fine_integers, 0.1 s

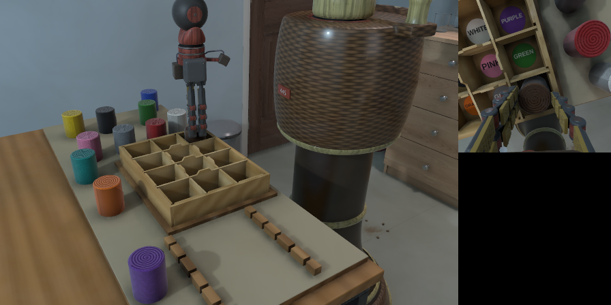R 456 -19 861, 1 0 -100, -13 -99 0, 54. Base. Camera 757 877 1257, -36 -81 -45, -91 41 0
45647,-1912,86133,-31347,1986,-103,5426,0,0,0

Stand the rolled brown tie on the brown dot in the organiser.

45602,-1904,85992,-31354,1982,-97,7442,3,4,2
